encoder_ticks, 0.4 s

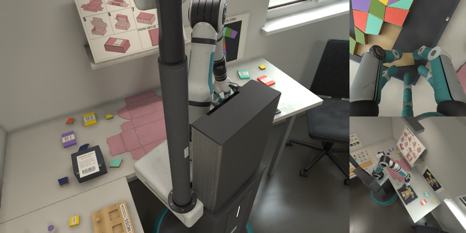R joints 61 19 125 -24 35 -75, 219 -405 854, -19 -16 -97, 80 55 -24, 44, tips 0 -30 147, 28 -9 147, 18 24 147, -18 24 147, -28 -9 147. Torso joints 619. Base. Camera -348 437 1688, 56 -48 -68, -69 -72 -6
2739,2268,3474,1769,2448,1190,44,0,-30,147,28,-9,147,18,24,147,-18,24,147,-28,-9,147,619,0,0,2048

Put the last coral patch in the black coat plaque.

2576,2190,3588,1813,2444,1358,44,0,-31,147,29,-9,147,18,25,147,-18,24,147,-28,-9,146,619,0,0,2048
